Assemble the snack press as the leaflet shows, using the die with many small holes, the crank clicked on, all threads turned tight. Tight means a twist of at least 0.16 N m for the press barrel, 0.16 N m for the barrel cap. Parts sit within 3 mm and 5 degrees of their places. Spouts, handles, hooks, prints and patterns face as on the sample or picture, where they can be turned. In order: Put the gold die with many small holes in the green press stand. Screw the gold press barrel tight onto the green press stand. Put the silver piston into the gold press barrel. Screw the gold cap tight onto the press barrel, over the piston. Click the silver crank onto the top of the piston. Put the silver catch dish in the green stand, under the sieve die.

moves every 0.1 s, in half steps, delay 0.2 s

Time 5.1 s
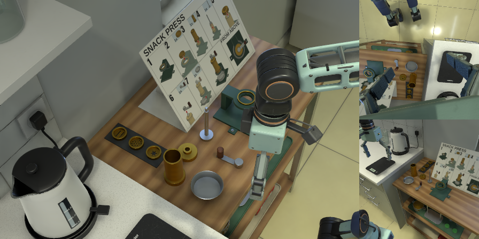C553 R531710377499600500474500404138e619632374

hold
B505501495
B517502483
B533502468
B546503456
B552503451
B549503453
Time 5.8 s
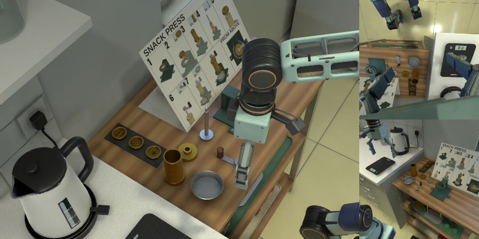C553 R523710386499600500467500405138e612632376

B540503461
B526502474
hold
hold
hold
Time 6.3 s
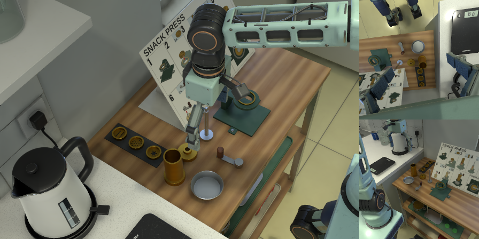C553 R504711408500600500454500411138e590632386

hold
hold
hold
hold
R498502502500500500460
R492510506500500500460
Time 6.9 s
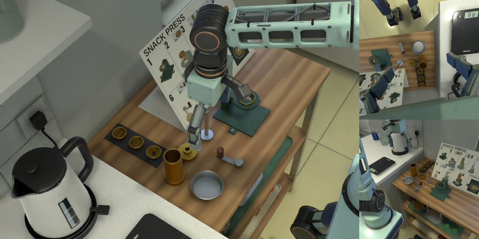C553 R505710407499600500455500411138e590632386

R482522514500500500460
R463542529500502500460
R448560542500502500460
R437574551500504500461
R432580556500506500500
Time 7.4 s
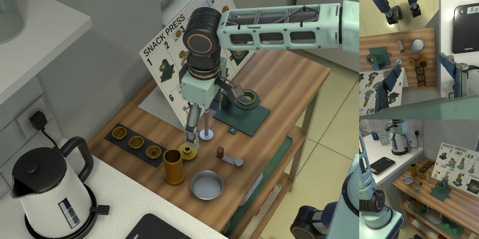C553 R501715410500600500454500411099e585633387

R432582556500506500500
R432580555502506502500
R430580554502506502500
R430582556502506502500
R430582556500506502500
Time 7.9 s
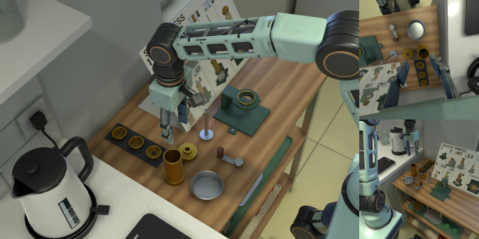C553 R483736425501600500450500413060e561642394

R430582556500506502500
R430582556502506502500
R430582554502506502500
R438576548
R448572542502504502500
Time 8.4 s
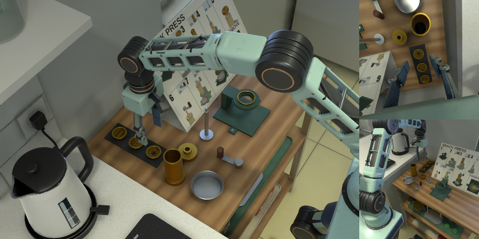C553 R464759440501600500445500416060e538662404

R465556527
R483538513
R493516503
hold
hold
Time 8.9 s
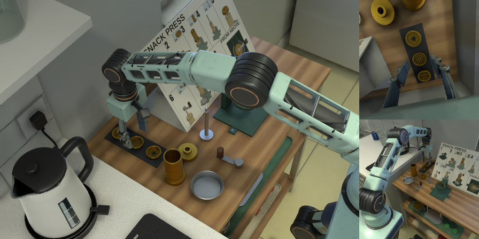C553 R452776449501600500443500418060e527682412

R500498500
hold
hold
R500514502
R500530502
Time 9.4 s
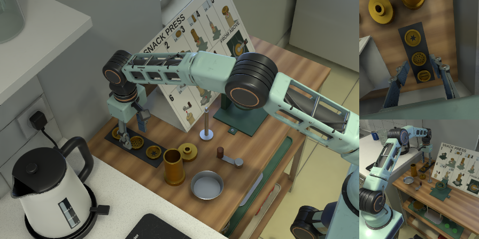C553 R452777449500600500443500418060e527682412

R500532502
R500524502
R500512500
hold
hold
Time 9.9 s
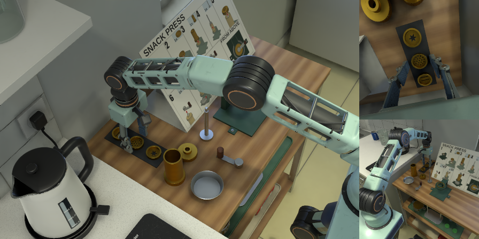C553 R452783450500600500443500418060e526685413

R500500500500500500460
R500500500500500500460
R500500500500500500460
R500500500500500502460
R500500500500500500490
R500500500500500500490
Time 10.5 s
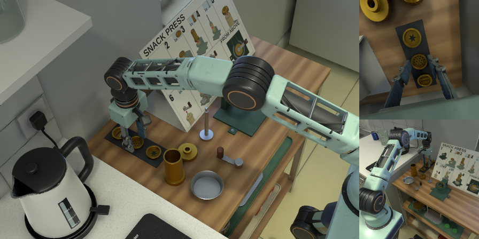C553 R452783450500600500443500418045e526685413

R498500500500500500490
hold
hold
hold
R502486500
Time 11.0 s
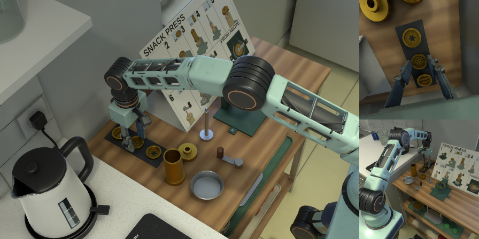C553 R452783450500600500443500418044e526685413

R506468501
R526446504
R550432505
R577426503
R596432503
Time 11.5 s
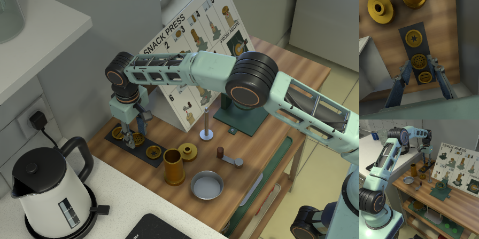C553 R454777450500600500443500418044e528679412

R604444513
R604454530
R599464551
R596474567
R594482572
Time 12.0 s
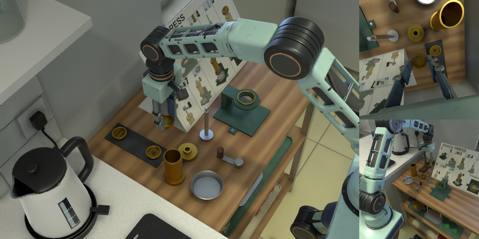C553 R482759455499600500443500418044e550653410

R597484571
R604490558500502500500
R607500543
R608508528
R597512516
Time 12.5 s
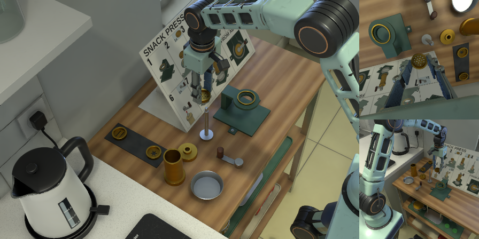C553 R506755472499600500442499418044e561648414

R570514508
R542510505
R518506502
hold
hold
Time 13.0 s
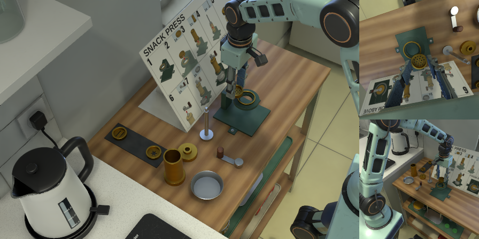C553 R528758476499600500442500418044e571643414

hold
R509500498
R519500496
R530504492
R533510491
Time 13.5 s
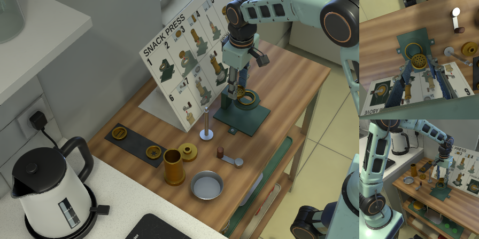C553 R530758476500600500442500418044e572642414

R522512493498500498500
R509514498
R500514500
R500510500
R500504500
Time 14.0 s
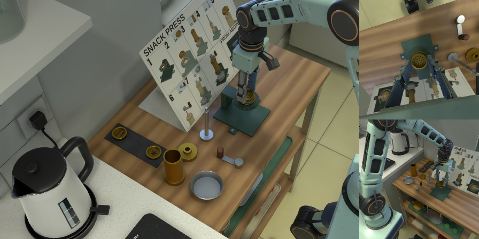C553 R535761475500600500442500418044e573641413

R500502498
hold
hold
R500500502
R500504502502500500513
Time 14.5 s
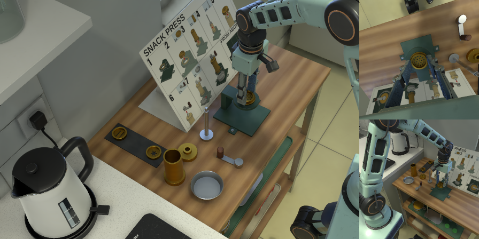C553 R535762474501600499442500418044e573642414

hold
R500500498500500500500
hold
R500498500
R500488502
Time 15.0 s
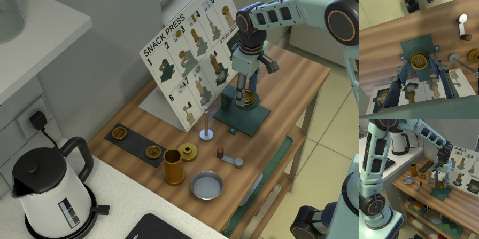C553 R535763474500600500442500418058e573642414

R496474499500498500512
R485466484500494500500
R468466468500486500500
R449464452500472500500
R434462436500458500500
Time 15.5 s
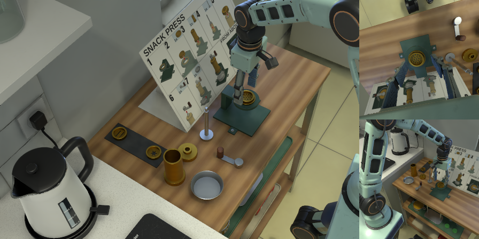C553 R533757472500600500445500417070e574640412

R426462428500450500500
R422464425498444500500
R421472425498442500500
R421482423498442500500
R421496423498442502500
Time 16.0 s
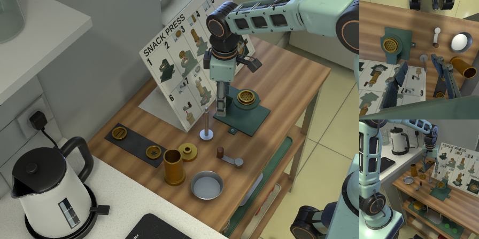C553 R514747454501600500486500401070e575638404

R421508423500442502500e464512488
R419520422500442502500
R423526423500444502500
R431528433498454500500
R439526441500464500500
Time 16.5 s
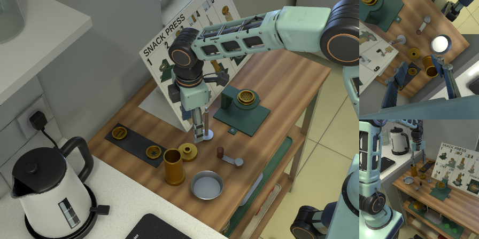C553 R492748433500600500540500408070e566641401

R460522460500478502500
R478518479500490502500
R492510492
hold
hold
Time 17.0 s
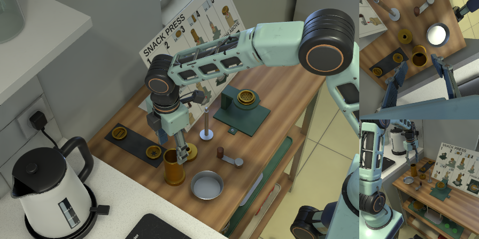C553 R481754421501600500561500421070e557646401

hold
hold
hold
R500512502
R500526502
R500542502
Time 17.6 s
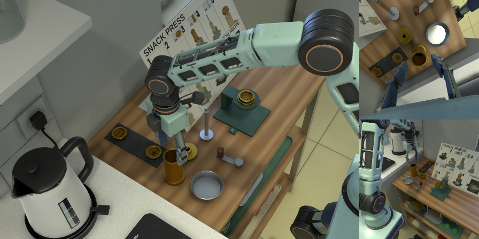C553 R481755421500600500561500420070e556646401

R500546500
R500540500
R500524500500500502500
hold
hold
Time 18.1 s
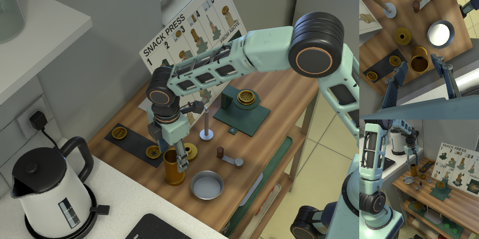C553 R480764421501600500561500420070e553649402

hold
R500500500500500500460
R500500500500500500460
R500500500500500500460
R500500500500500500460
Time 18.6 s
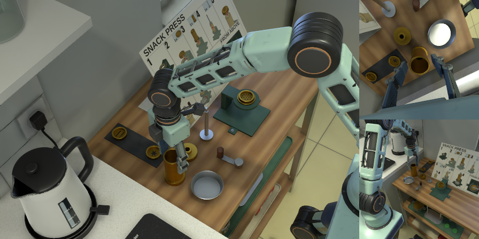C553 R481766421500600500561500420067e553649402

R500500500500500500460
R500500500500500500490
R500500500500500500490
R500500500500500500490
hold
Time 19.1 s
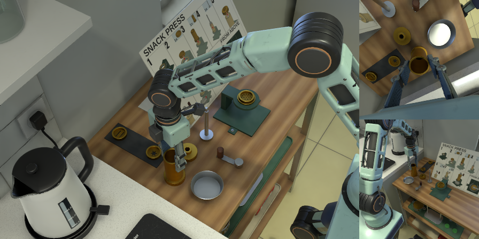C553 R481766421500600500561500420050e553649402

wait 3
R500488502
R503472505500496500500
R518448518500486500500
R538432533500472500500
R562434545500454500500
R580446553500440500500
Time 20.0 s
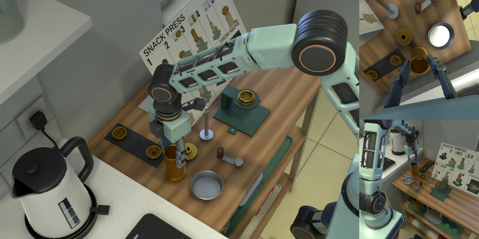C553 R482760423500600500564500423050e556647402

R590456557498436500500
R592460557498438500500
R587462559500438500500
R586460564502434500500
R578462575500434498500
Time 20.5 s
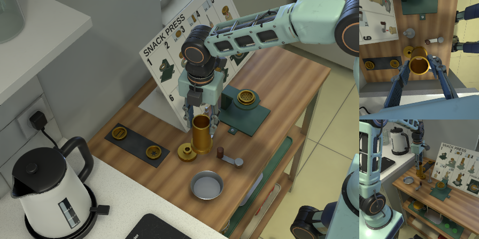C553 R503747437500600499594500466050e575638404

R567466585500436498500
R552476588500450500500
R540486579500468500500
R528494558502484500500
R517500535502494500500
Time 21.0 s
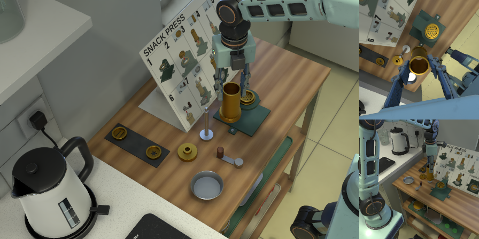C553 R524738460500600499597500524050e585636407

R507500514
hold
hold
hold
hold
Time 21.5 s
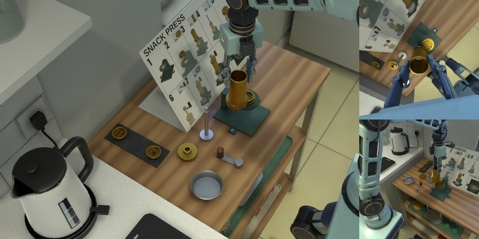C553 R527738467500600500596500529050e585636409

R510498510
R522498521
R534500532
R537504535
R527514525
